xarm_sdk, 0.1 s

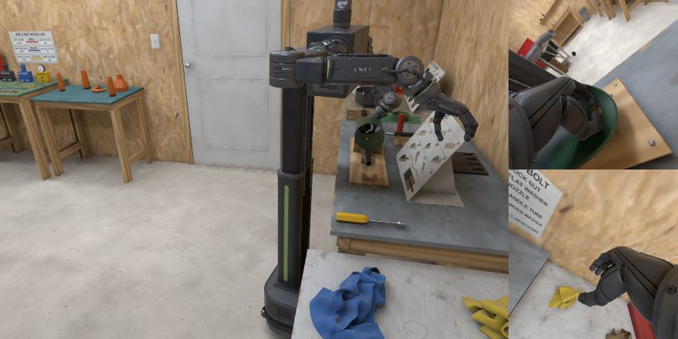R 460 -437 1252, 21 0 -98, 98 1 21, 45, tips 12 11 105, 18 67 105, 3 68 105, -11 68 102, -23 70 92. L 125 341 942, 0 0 -100, 95 32 0, 3, tips 14 -27 90, 17 -49 91, 5 -37 54, -8 -34 48, -18 -34 43. Base. Camera 409 -1439 1595, -41 80 -43, 90 44 -3
right.set_servo_cartesian([460.2, -436.5, 1252.1, 167.9, 0.1, 90.3])
right.set_gripper_position(470)
right.move_thumb(12.4, 10.6, 104.7)
right.move_index(17.7, 67.5, 105.5)
right.move_middle(3.0, 68.2, 105.3)
right.move_ring(-10.6, 68.5, 102.3)
right.move_little(-23.4, 69.7, 91.7)
left.set_servo_cartesian([125.5, 341.4, 941.9, -180.0, 0.2, 108.9])
left.set_gripper_position(34)
left.move_thumb(14.2, -27.3, 89.8)
left.move_index(17.2, -49.2, 91.2)
left.move_middle(5.3, -37.2, 54.2)
left.move_ring(-8.1, -34.1, 47.9)
left.move_little(-18.1, -33.8, 43.5)
base.move(0.0, 0.0, 0.0)

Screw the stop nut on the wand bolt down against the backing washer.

right.set_servo_cartesian([461.1, -436.7, 1251.5, 167.9, 0.1, 90.3])
right.set_gripper_position(469)
right.move_thumb(12.4, 10.7, 104.7)
right.move_middle(3.0, 68.0, 105.3)
right.move_ring(-10.6, 68.3, 102.3)
left.set_servo_cartesian([126.5, 340.7, 941.3, -180.0, 0.2, 129.4])
left.set_gripper_position(64)
left.move_thumb(15.1, -24.8, 89.8)
left.move_index(17.3, -51.7, 91.2)
left.move_middle(5.3, -37.2, 54.5)
left.move_ring(-8.2, -33.6, 48.4)
left.move_little(-17.8, -33.8, 43.4)
